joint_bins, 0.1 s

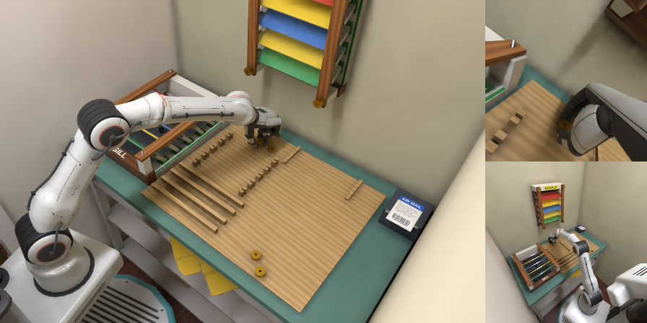R joints 30 34 79 12 35 -40, 750 -321 31, 5 -1 -100, 97 -23 5, 21, tips 22 49 174, 33 90 177, 9 92 176, -14 57 89, -30 56 80. Torso joints 347. Base. Camera -261 -710 1034, 64 28 -72, 42 -91 2

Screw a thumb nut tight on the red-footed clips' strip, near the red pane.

128 128 128 128 128 128 10 128 129 128 128 127 128 128 127 128 128 128 127 128 128 128 128 128 128 128
